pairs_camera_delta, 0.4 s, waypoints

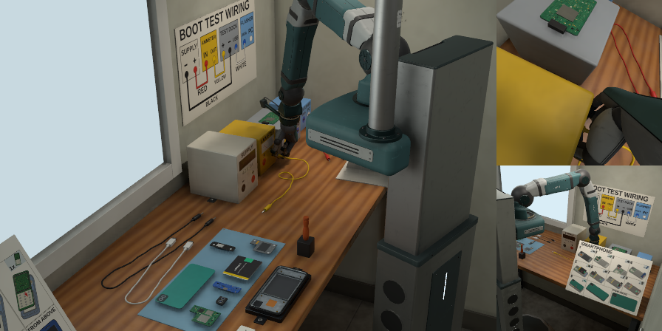R 92 -22 2065, -44 90 8, 54 19 82, 2, tips 17 35 105, 18 57 108, 6 45 63. Base. Camera 1755, -4 -89 -45

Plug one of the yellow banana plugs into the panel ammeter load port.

position x=+0 y=+0 z=+0 rotation rx=-0.2 ry=-0.1 rz=-0.1 grip=+9 thumb thumb_x=+1 thumb_y=-6 thumb_z=+1 index index_x=+0 index_y=+8 index_z=-1 middle middle_x=+0 middle_y=-2 middle_z=+7 | base forward=+0 left=+0 turn_left=+0.0
